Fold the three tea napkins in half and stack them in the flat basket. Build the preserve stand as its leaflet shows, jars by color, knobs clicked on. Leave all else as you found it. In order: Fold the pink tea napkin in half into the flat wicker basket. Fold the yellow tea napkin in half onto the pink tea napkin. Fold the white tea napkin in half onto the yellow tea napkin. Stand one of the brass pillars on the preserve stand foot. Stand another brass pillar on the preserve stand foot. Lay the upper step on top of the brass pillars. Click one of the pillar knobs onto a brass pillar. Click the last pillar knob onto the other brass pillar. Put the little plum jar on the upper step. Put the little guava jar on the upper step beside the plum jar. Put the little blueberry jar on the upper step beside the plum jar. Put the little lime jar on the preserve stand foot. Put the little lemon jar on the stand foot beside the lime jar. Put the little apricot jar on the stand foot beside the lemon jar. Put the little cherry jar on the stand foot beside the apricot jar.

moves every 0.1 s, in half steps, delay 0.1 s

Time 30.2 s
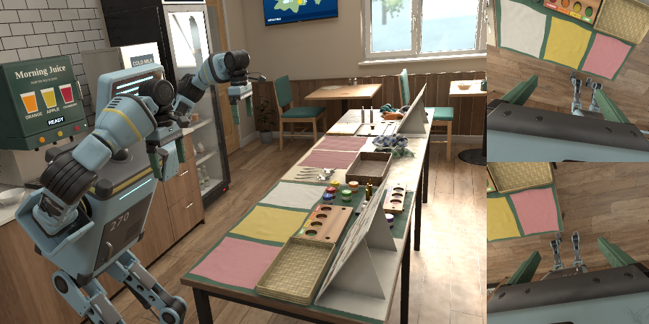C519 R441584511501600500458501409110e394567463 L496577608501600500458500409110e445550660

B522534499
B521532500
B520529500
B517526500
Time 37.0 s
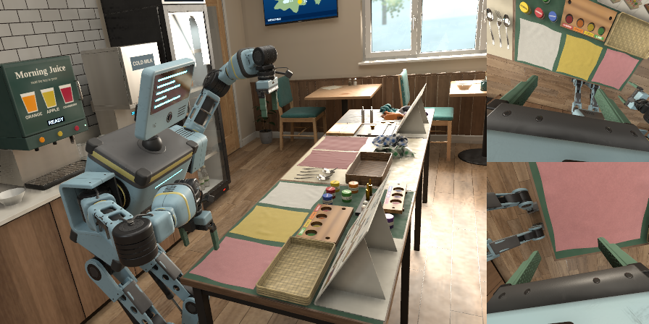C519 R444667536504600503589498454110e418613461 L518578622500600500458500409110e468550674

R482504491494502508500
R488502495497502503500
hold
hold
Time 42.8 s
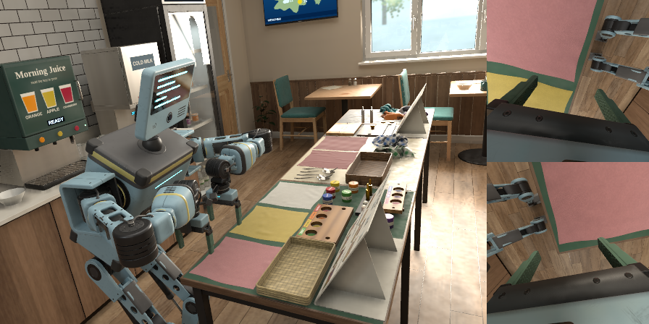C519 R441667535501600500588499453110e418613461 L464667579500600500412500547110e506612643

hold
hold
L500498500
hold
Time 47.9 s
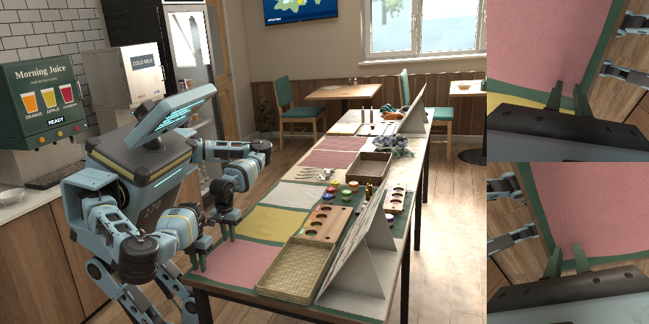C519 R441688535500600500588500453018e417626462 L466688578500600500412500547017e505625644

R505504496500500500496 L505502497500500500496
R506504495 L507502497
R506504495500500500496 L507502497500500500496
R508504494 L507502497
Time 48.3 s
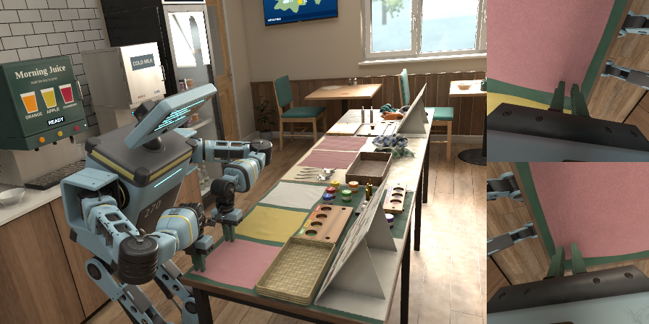C519 R442688534500600500589500454010e417626462 L467688578500600500412500547008e505625644

R506504495500502500495 L505502497500500500495
R509504496500502500495 L507502497
R505504497 L507502497
R505504497
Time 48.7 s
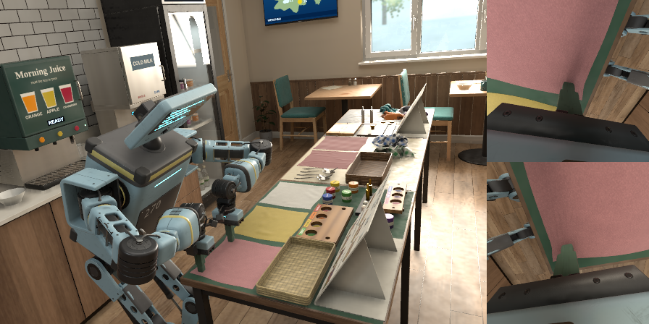C519 R443688534500600500588500453000e417626461 L468688577500600500412500547000e505625644

hold
hold
R505494497 L502492499e503488497
R506486495499500498540 L504482498500500500540
R514476491500500500540 L512476492500500500540
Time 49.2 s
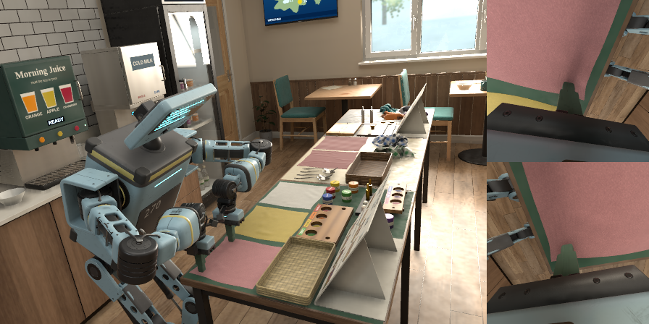C519 R443687534500600500588500453000e417625461 L468687577500600500412500547000e506623643

R525474486500500500540 L526474486500500500540
R535486480500500500540e498478496 L536484479500500500540
R542496472500500500540 L542496472500500500540
R545500468500500500529 L543500469500500500532
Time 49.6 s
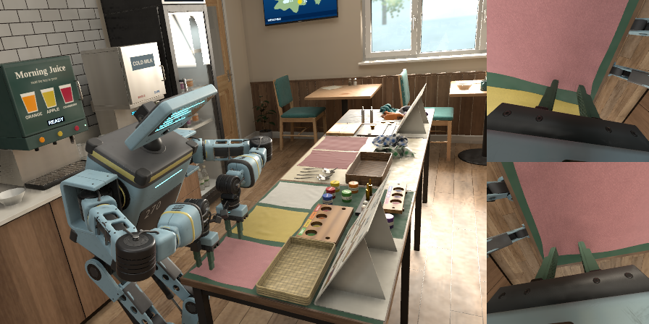C519 R449683530500600500588500453054e417621460 L474683574500600500412500547051e506620643

R546498470 L543500469
R544498471 L544500471
R540502473 L543502474
R526508484 L526508484
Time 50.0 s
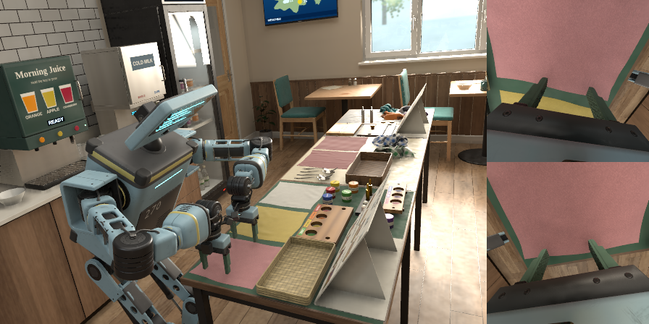C519 R459683523500600500588500453076e416621460 L484683567500600500412500547075e506621640

R506516495 L508516494
R498518501 L500518500e499502498
R498518501 L498518501
R500514500 L500512500
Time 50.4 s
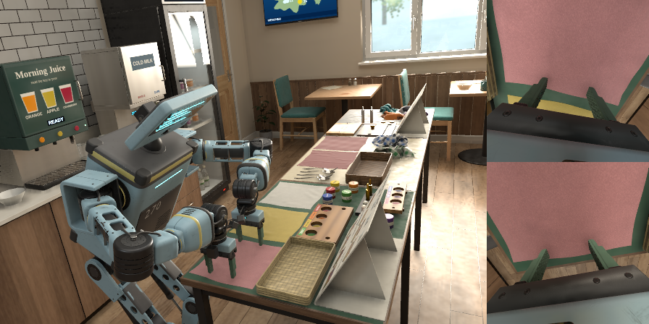C519 R461686522500600500588500453076e416622460 L486686566500600500412500547075e506621639

R500510500 L500510500
R500506500 L500506500
R500506500 L500506500
L500504500
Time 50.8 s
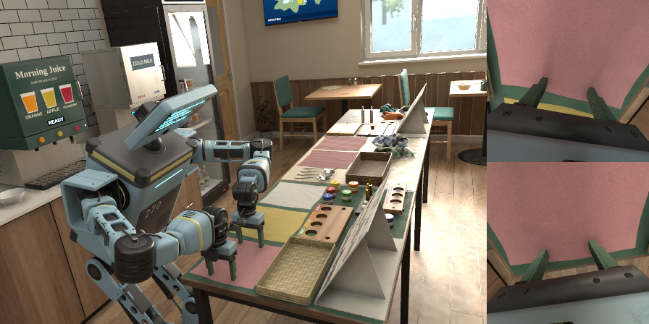C519 R461688522500600500588500453076e416623460 L486688566500600500412500547075e506622639

hold
hold
hold
R500504500500500500495 L500502500500500500495
hold
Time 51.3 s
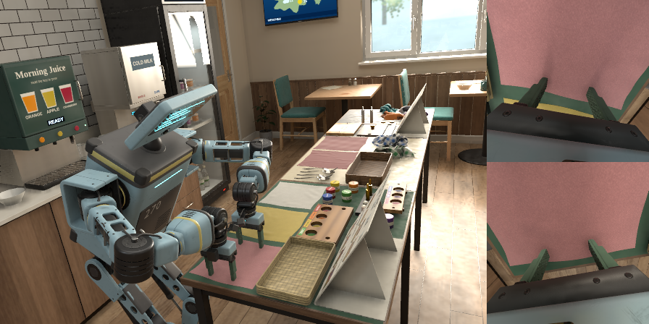C519 R461688522501600500588499453073e416623460 L486688566500600500412500547071e506622639

R500504500501500502500
hold
hold
R500504500500500500496 L500500500501500502496
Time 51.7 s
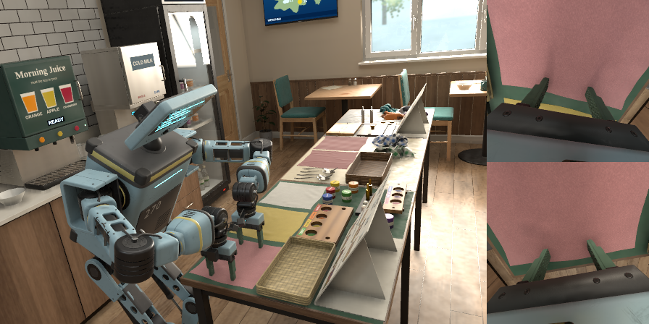C519 R461688522500600500588500453071e416623460 L486688566501600500412501547071e506622639

hold
hold
R498504501501500502496 L500502500500500500496
L500502500500500500497
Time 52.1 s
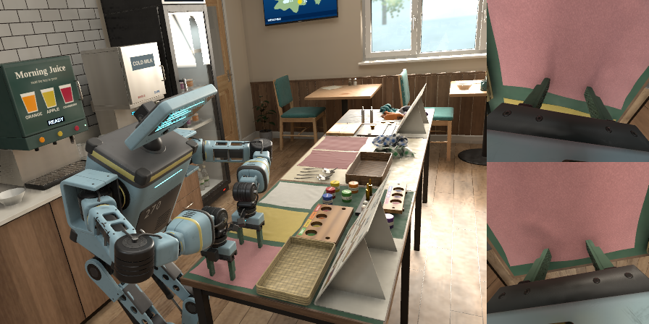C519 R461688522500600500588500453064e416623460 L486688566500600500412500547063e506622639

hold
hold
R498504501500500500495 L500502500500500500495
hold
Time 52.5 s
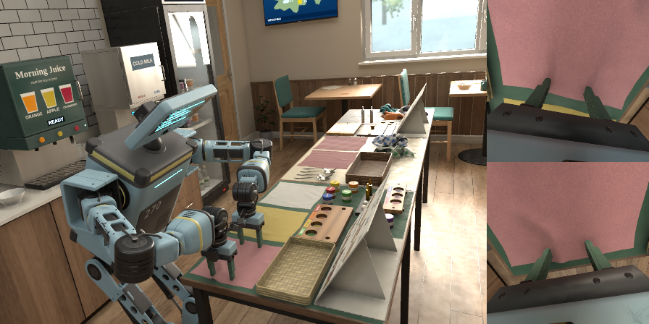C519 R461688522501600500588499453059e416623460 L486688566500600500412500547059e506622639

R498504501501500502500
hold
hold
R498504501500500500497 L498500501501500502496
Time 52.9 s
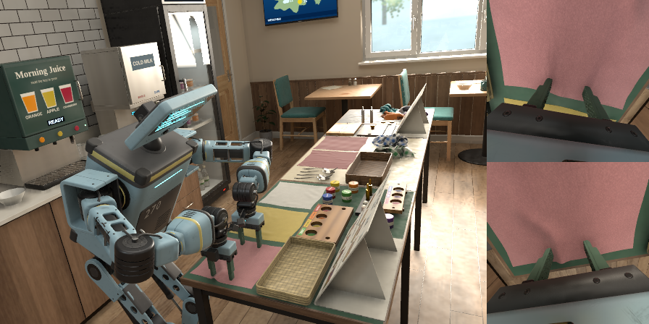C519 R461688522500600500588500453059e416623460 L486688566501600500412501547059e506622639

hold
hold
R500504500501500502495 L502502499500500500497
hold
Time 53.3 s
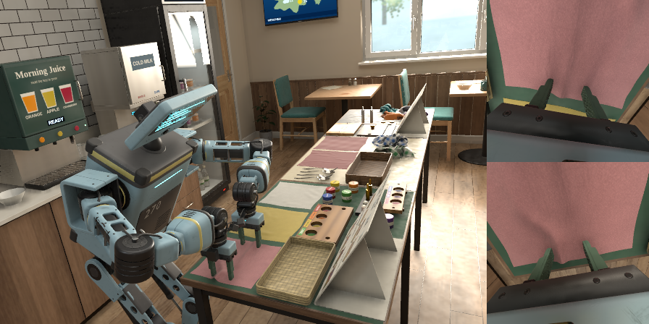C519 R461688522500600500588500453051e416623460 L486688566500600500412500547052e506623639

hold
R498504501500500500496 L500502500500500500494
hold
hold
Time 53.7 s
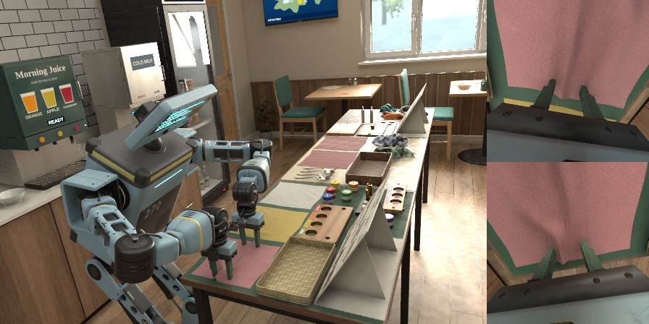C519 R461688522500600500588499453048e416623460 L486688566500600500412500547046e506623639

R498504501501500502496 L498500501500500500497
hold
hold
hold
R498504501500500500495 L502502499501500502496
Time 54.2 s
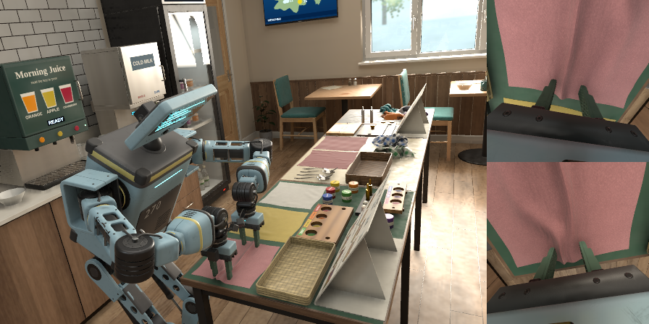C519 R461688522500600500588500453044e416623460 L486688566501600500412501547043e506622639

hold
hold
hold
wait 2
R500504500501500502495 L500502500500500500494
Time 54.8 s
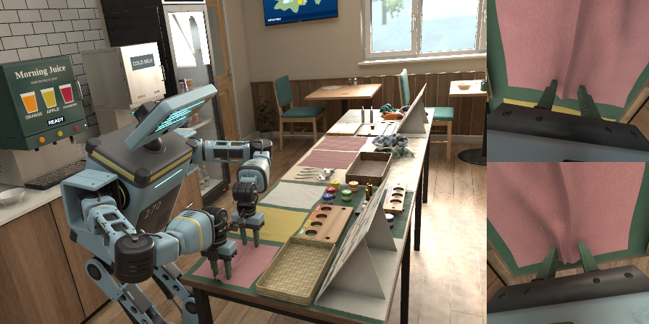C519 R461688522500600500588499453039e416623460 L486688566500600500412500547039e506623639

hold
hold
hold
R498504501500500500496 L500500500500500500497
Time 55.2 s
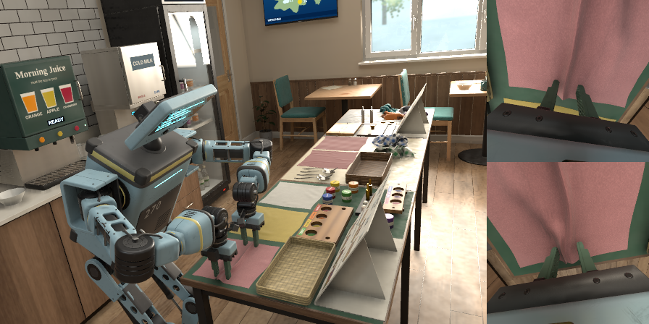C519 R461688522500600500588500453034e416623460 L486688566500600500412500547033e506623639

hold
hold
hold
R497504499501500502496 L500502500500500500495
hold
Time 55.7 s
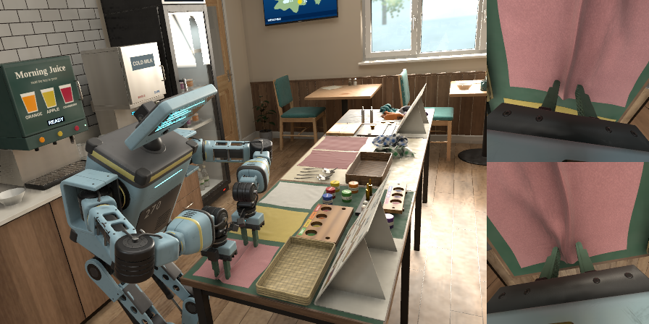C519 R461688522500600500588500453027e416623460 L486688566500600500412500547025e506623639

hold
hold
R498504501500500500496 L500500500500500500497
hold
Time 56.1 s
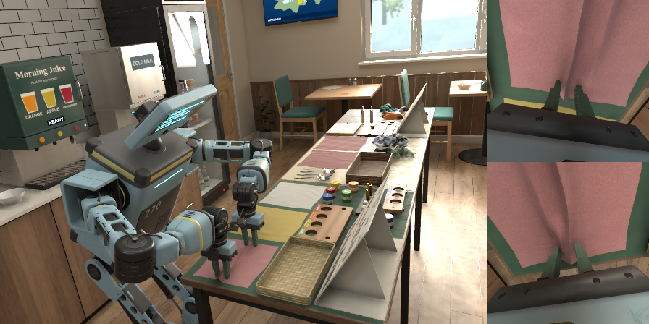C519 R461688522500600500588500453023e416623460 L486688566500600500412500547022e506623639

hold
hold
R500504500501500502495 L500502500501500502495
hold
L500500500500500500500
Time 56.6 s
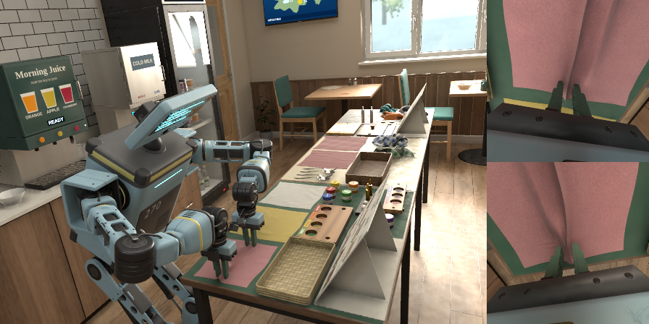C519 R461688522500600500588500453018e416623460 L486688566500600500412500547018e506623639

hold
R497504499500500500496 L500502500500500500496
hold
hold
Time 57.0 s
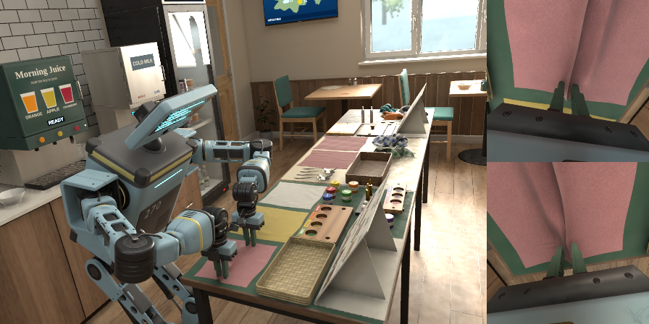C519 R461688522500600500588500453014e416623460 L486688566500600500412500547014e506623639

hold
R498504501500500500496 L500500500500500500496
hold
hold
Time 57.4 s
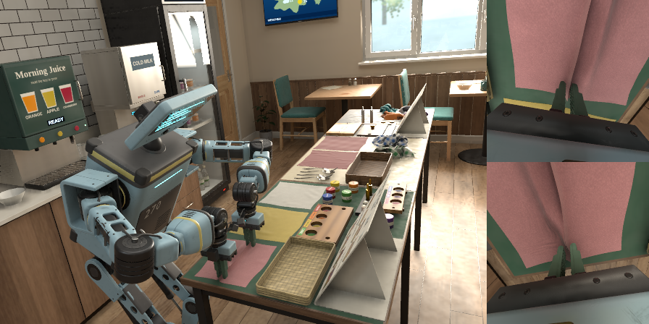C519 R461688522501600500588499453011e416623460 L486688566500600500412500547010e506623639

hold
R500504500501500502496 L500502500500500500497
hold
R499504498500500500504
hold
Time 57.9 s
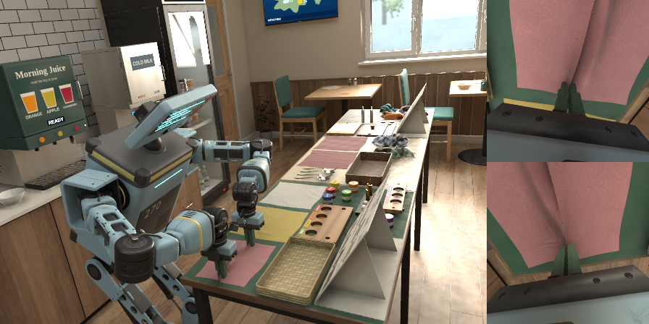C519 R461688522500600500588500453005e416623460 L486688566500600500412500547004e506623639

R500504500500500500495 L500500500500500500495
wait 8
L500502500
L502504499
hold
hold
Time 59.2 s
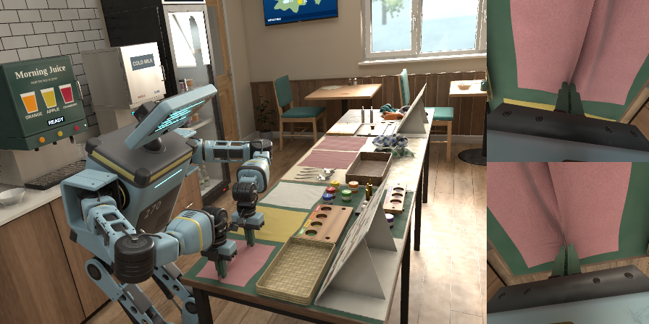C519 R461688522500600500588500453003e416623460 L486688566500600500412500547002e506623639

R500504500500500500510 L504504498500500500510
R500504500500500500518 L505504497
L505504497
R497504499501500502509 L505504497500500500505
